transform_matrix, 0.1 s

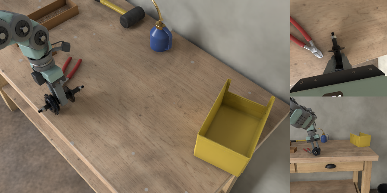R 493 268 35, 16 -12 -98, 76 -62 20, 24. Base. Camera 831 -333 867, -6 61 -79, 100 10 0
matrix: 0.627 0.763 0.159 0.493 0.779 -0.615 -0.120 0.268 0.006 0.199 -0.980 0.035; gripper: 0.024
base: 0.000 0.000 0.000

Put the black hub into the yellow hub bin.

matrix: 0.626 0.763 0.164 0.494 0.780 -0.614 -0.123 0.266 0.007 0.205 -0.979 0.033; gripper: 0.000
